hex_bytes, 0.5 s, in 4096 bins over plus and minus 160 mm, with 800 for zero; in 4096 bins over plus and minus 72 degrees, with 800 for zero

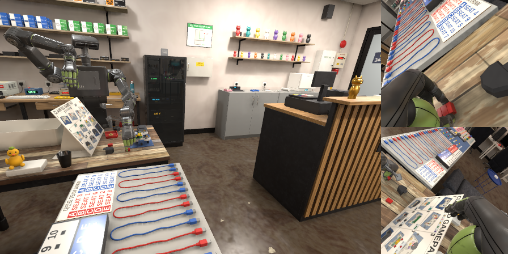R -711 137 1131, 0 100 0, 41 0 -91, 96, tips 15 -12 123, 21 106 124, 4 106 125, -13 107 122, -28 104 102. L -366 488 977, 0 100 0, -35 0 94, 5, tips 15 -33 124, 15 -61 125, 7 -44 64, -10 -41 57, -22 -41 52. Base. Camera 1244, 1 32 95, 100 -4 0

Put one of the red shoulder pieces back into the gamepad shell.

8008008008008008000008008008008008008008008008008008008008008008007FC80679A800800800FFF8008008008008008008017F37FA7FB7ED7F57FC7F37F8800800800
